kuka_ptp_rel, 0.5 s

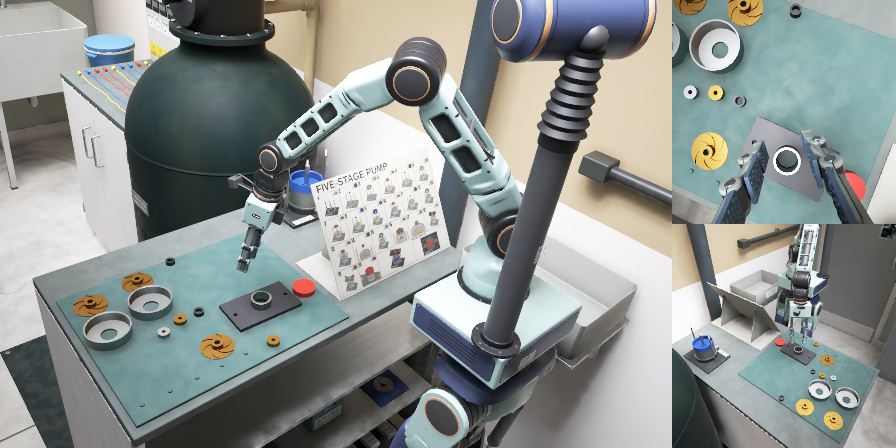R joints -50 34 -19 106 22 30 -21, 475 313 146, 19 14 -97, 61 -79 0, 44. Torso joints 447. Base. Camera -464 913 974, 62 -57 -55, -64 -77 8

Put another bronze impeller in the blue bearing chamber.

PTP_REL {A1 -5.71, A2 4.65, A3 6.63, A4 -2.63, A5 -0.36, A6 -2.98, A7 -7.13}
